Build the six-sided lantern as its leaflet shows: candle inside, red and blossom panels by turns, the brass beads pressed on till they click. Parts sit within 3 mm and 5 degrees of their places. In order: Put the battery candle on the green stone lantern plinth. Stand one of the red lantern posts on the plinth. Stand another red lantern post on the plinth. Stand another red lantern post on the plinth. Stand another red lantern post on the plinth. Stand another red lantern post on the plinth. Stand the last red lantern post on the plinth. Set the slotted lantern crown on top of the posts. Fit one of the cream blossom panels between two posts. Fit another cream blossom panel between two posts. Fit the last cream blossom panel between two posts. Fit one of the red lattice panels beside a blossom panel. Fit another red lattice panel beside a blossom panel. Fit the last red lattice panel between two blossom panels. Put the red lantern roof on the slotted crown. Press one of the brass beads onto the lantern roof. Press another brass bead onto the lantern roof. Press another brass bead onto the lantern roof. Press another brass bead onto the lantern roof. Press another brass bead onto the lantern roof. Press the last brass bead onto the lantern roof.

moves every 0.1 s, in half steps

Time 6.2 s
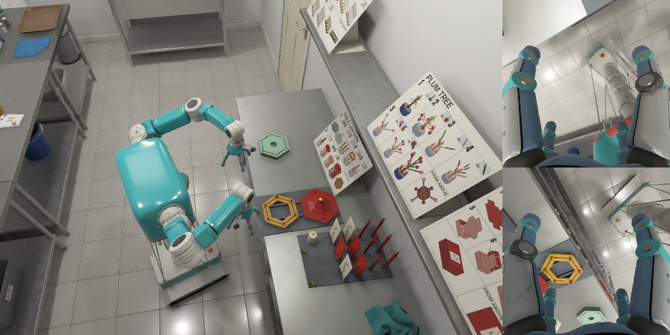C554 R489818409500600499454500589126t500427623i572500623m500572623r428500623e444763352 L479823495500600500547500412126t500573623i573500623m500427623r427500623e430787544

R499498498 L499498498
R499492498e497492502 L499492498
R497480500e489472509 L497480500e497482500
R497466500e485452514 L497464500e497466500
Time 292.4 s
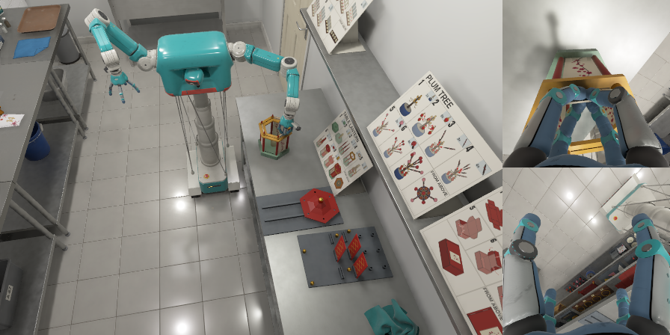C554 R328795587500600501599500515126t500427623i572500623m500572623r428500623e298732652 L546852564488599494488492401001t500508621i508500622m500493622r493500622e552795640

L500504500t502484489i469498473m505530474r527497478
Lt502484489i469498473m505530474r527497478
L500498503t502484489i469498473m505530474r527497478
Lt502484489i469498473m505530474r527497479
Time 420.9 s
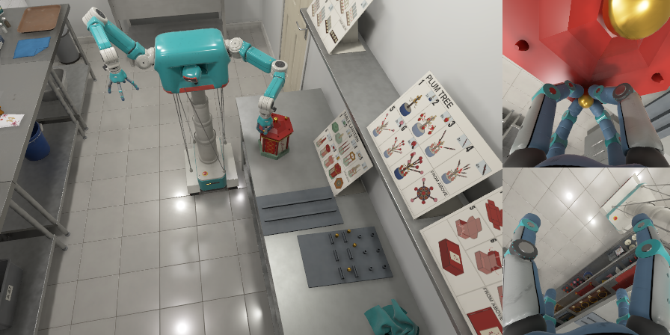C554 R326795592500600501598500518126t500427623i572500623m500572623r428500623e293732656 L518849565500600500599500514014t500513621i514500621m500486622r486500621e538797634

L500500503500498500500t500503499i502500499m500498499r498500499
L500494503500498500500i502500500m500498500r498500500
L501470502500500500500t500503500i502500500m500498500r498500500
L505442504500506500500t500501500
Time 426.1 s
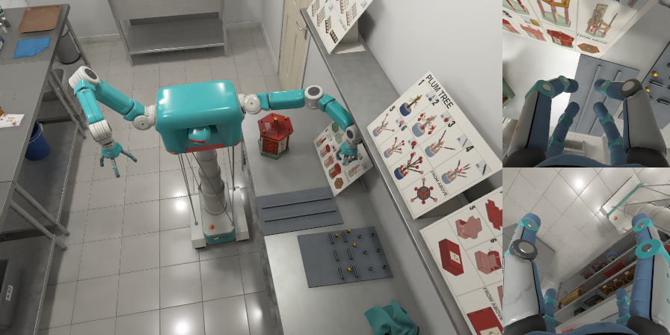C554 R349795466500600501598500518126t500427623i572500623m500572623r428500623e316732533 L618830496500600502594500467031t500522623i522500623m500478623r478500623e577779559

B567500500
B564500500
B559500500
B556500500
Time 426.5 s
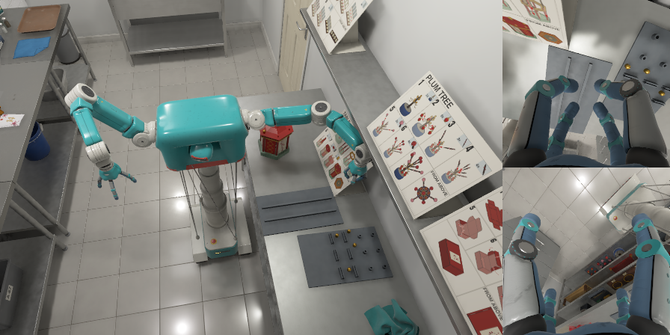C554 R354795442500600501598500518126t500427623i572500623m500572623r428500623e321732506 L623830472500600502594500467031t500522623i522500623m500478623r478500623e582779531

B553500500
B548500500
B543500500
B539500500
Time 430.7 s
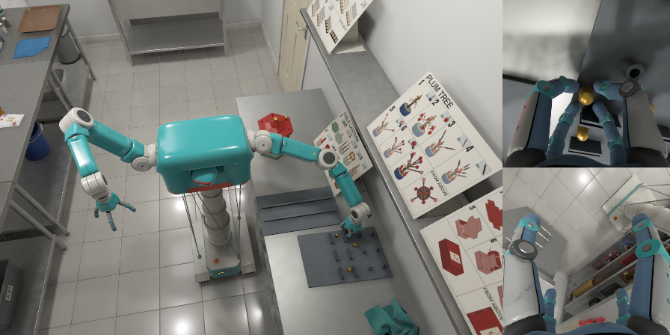C554 R360795406500600501598500518126t500427623i572500623m500572623r428500623e328732469 L627894432500600500594500465025t500519623i520500623m500480623r480500623e587810484

Lt500492500i493500500m500507500r507500500
Lt500489494i483500491m500518491r517500491
Lt500477483i466500473m500534472r533500473
Lt500468471i458500454m500543453r542500454
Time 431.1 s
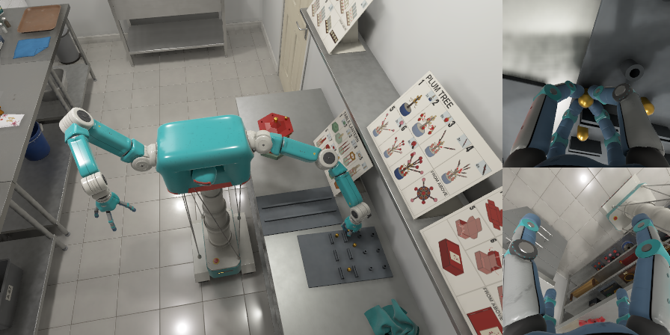C554 R360795406500600501598500518126t500427623i572500623m500572623r428500623e328732469 L627894432500600500594500465010t500512621i512500621m500488621r488500621e587809484

L498482501t500471475i460500460m500540459r539500460
L497452500t500474480i464500468m500537467r535500468
L485428487r535500469
L462422466498502501500t500475481
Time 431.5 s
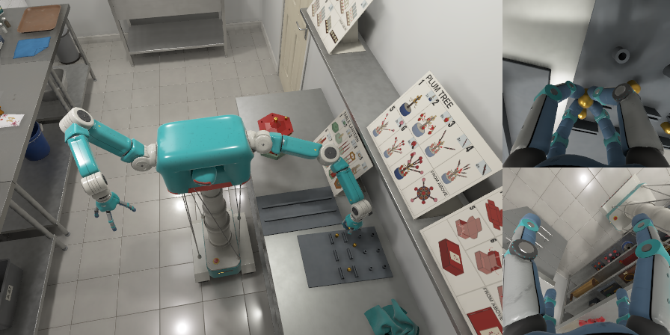C554 R360795406500600501598500518126t500427623i572500623m500572623r428500623e328732469 L624883430500600500594500465010t500511621i512500621m500488621r489500621e589804486

L446422453
L441424449
L441424449500502500500
L442424451
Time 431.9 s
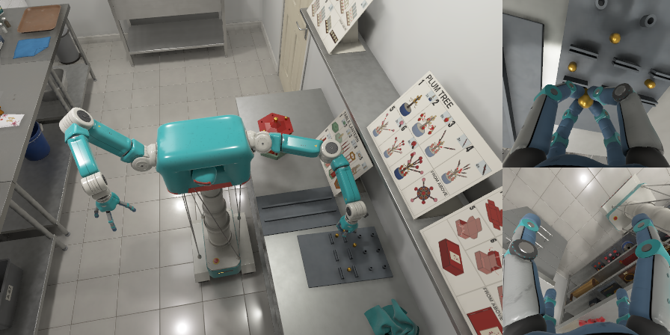C554 R360795406500600501598500518126t500427623i572500623m500572623r428500623e328732469 L613869420500600499593500464010t500511621i512500621m500488621r489500621e589796485

L439424451
L439426451500502500500
L441424449
L441424449
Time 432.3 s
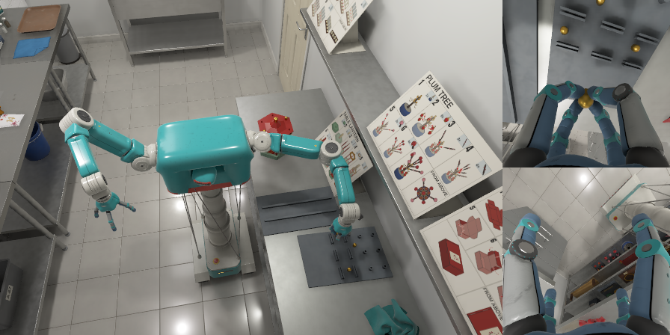C554 R360795406500600501598500518126t500427623i572500623m500572623r428500623e328732469 L600853408500600499593499463010t500511621i512500621m500488621r489500621e588791479

L441426449501502502500
L440424448
L441424449
L441424449500502500500
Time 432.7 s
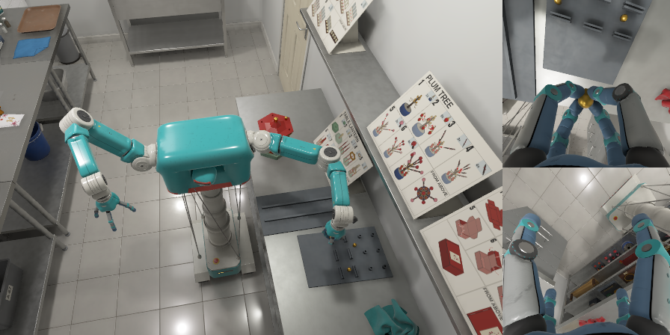C554 R360795406500600501598500518126t500427623i572500623m500572623r428500623e328732469 L585835395500600500592500462010t500511621i512500621m500488621r489500621e584788469

L442426451
L445430454
L452440461
L462452471500502500500
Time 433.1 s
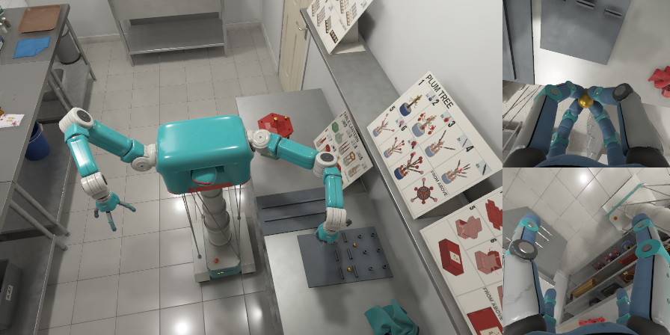C554 R360795406500600501598500518126t500427623i572500623m500572623r428500623e328732469 L574821385500600500592500461010t500511621i512500621m500488621r489500621e578784456

L477470483
L490486493
hold
hold
hold
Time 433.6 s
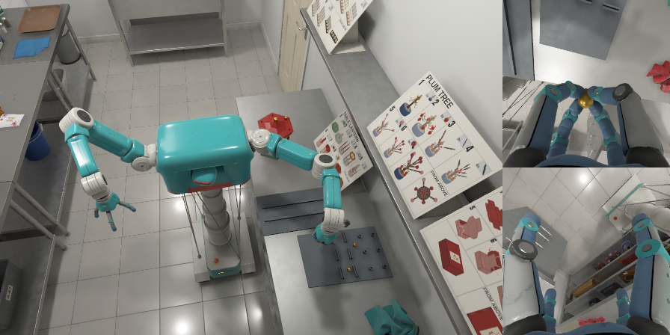C554 R360795406500600501598500518126t500427623i572500623m500572623r428500623e328732469 L572818383500600500592500461010t500511621i512500621m500488621r489500621e575782453

B499500500
B495500500
B490500500
B485500500
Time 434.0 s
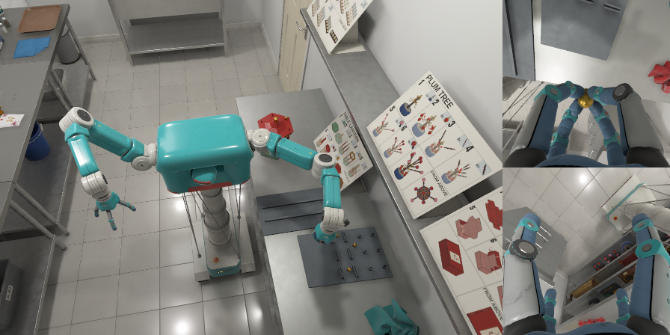C554 R360795408500600501598500518126t500427623i572500623m500572623r428500623e328732472 L571819385500600500592500461010t500511621i512500621m500488621r489500621e575782456

B479500500
B474500500
B469500500
B464500499
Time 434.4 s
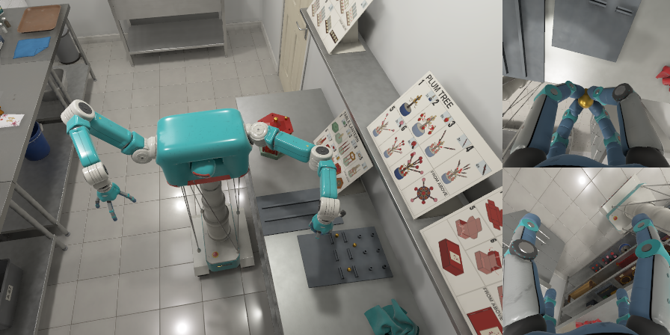C554 R358795419500600501598500518126t500427623i572500623m500572623r428500623e325732483 L569818397500600500592500461010t500511621i512500621m500488621r489500621e573782467

L499496506 B460500499
B455500499
B450500499
Li464500467m500537465 B446500499
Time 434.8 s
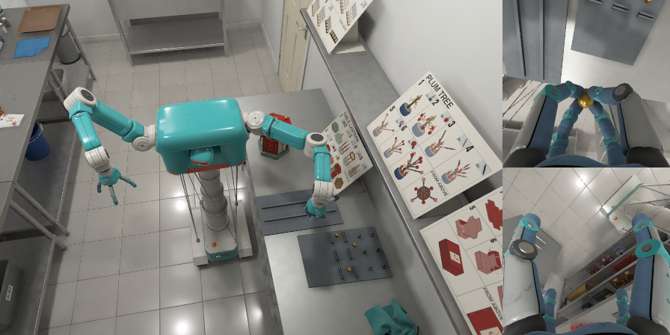C554 R355795436500600501598500518126t500427623i572500623m500572623r428500623e322732502 L566819413500600500592500461010t500511621i512500621m500488621r489500621e569782486

B444500499
B440500498
B437500498
B435500499
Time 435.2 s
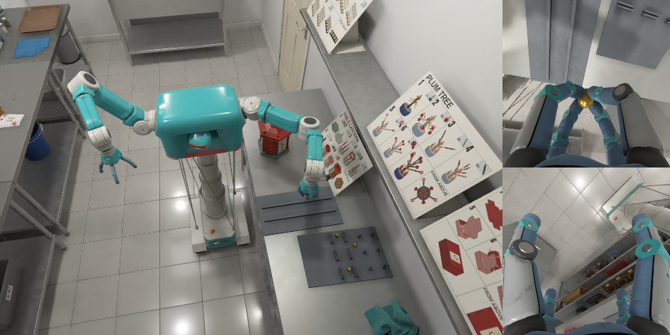C554 R349795465500600501598500518126t500427623i572500623m500572623r428500623e317732529 L561819442500600500592500460010t500511621i512500621m500488621r489500621e565782512

B432500499
B430500499
B429500499
B428500499
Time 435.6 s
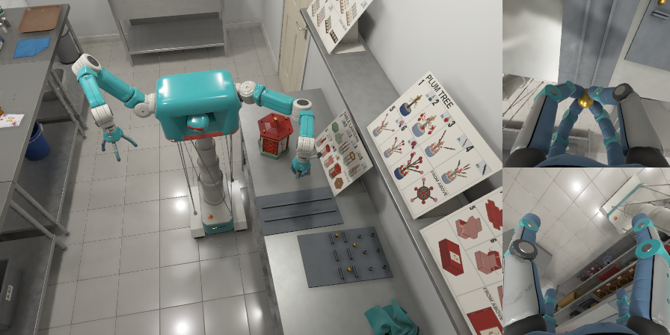C554 R344795496500600501598500518126t500427623i572500623m500572623r428500623e311732559 L555818473500600500592500460010t500511621i512500621m500488621r489500621e559782542

B428500498
B427500498
B427500499
B428500499
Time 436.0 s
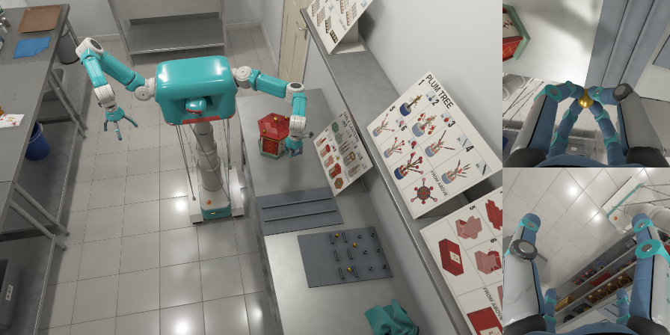C554 R338795528500600501598500518126t500427623i572500623m500572623r428500623e306732591 L549818504500600500592500460010t500511621i512500621m500488621r489500621e553782574

B429500499
B430500499
B432500499
B435500499
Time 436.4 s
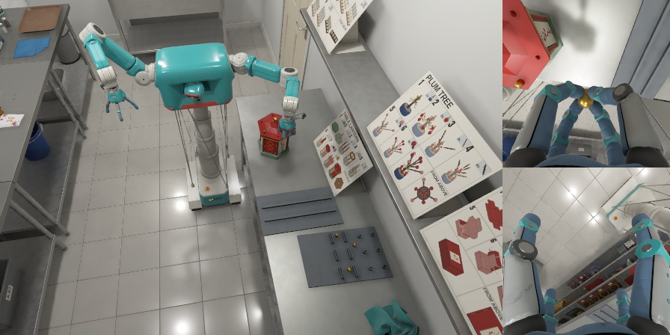C554 R333795555500600501598500517126t500427623i572500623m500572623r428500623e300732622 L544818531500600500592500460010t500511621i512500621m500488621r489500621e548782604

B437500499
B440500499
B444500499
B447500499
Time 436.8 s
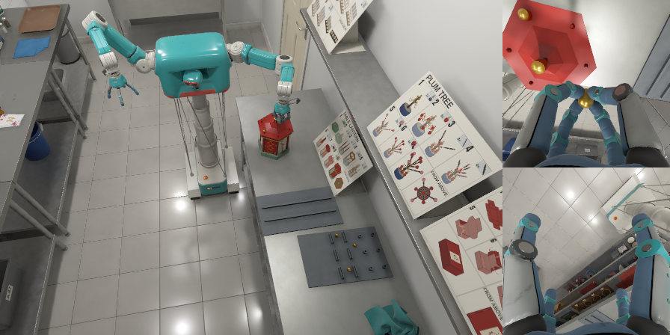C554 R328795582500600501598500517126t500427623i572500623m500572623r428500623e296732649 L539818558500600500592500460010t500511621i512500621m500488621r489500621e543782630

B451500499
B456500499
B459500499
B464500499
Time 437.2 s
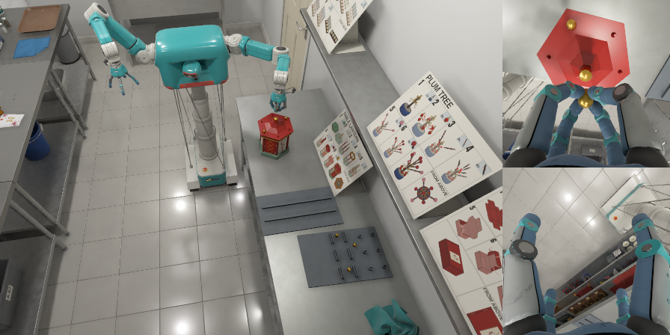C554 R324795605500600501599500517126t500427623i572500623m500572623r428500623e292732669 L535818581500600500591500460010t500511621i512500621m500488621r489500621e539782650

B469500499
B474500499
B479501499
B485501499
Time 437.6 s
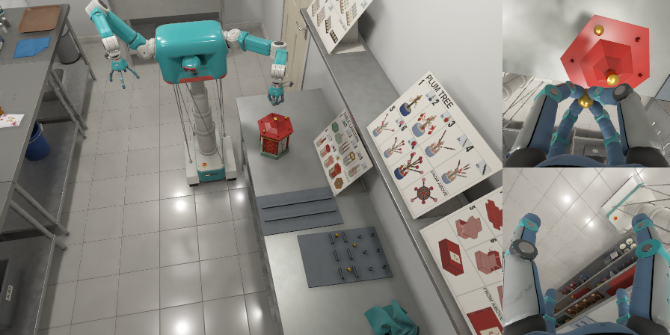C554 R322795616500600501599500517126t500427623i572500623m500572623r428500623e290732681 L533818591500600500591500460010t500511621i512500621m500488621r489500621e537782661

B490500500
hold
hold
hold
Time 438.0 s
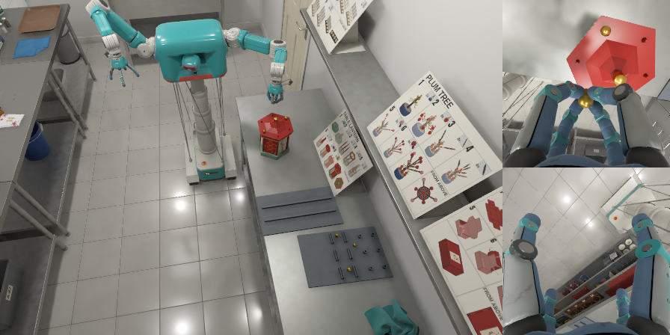C554 R321795620500600501599500517126t500427623i572500623m500572623r428500623e289732683 L532818594500600500591500459010t500511621i512500621m500488621r489500621e537782664

L499522506
L498546514
L501564517
L499574516r535500470
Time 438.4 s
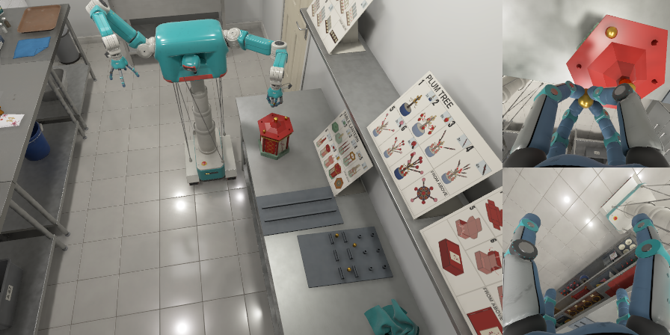C554 R321795620500600501599500517126t500427623i572500623m500572623r428500623e289732683 L532827596500600500591500459010t500511621i512500621m500488621r489500621e539786667

L498576514
L498566514
L500552513
L500538507
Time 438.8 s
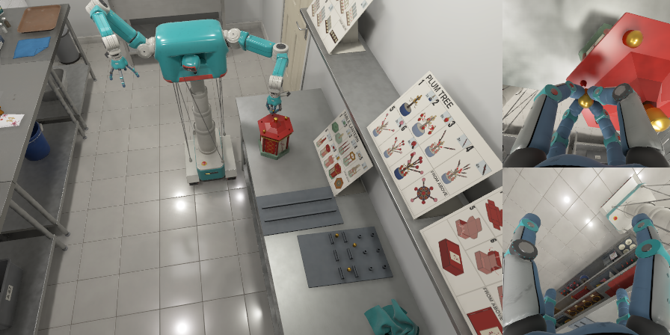C554 R321795619500600501599500517126t500427623i572500623m500572623r428500623e289732683 L532843599500600500591500459010t500511621i512500621m500488621r489500621e542793670

L500520503
hold
hold
hold
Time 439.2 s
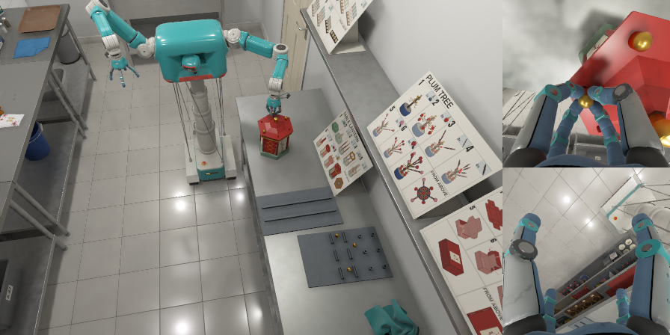C554 R321795619500600501599500517126t500427623i572500623m500572623r428500623e289732683 L532846599500600500591500459010t500511621i512500621m500488621r489500621e542794670

hold
L500498503
L500502503
L498508504
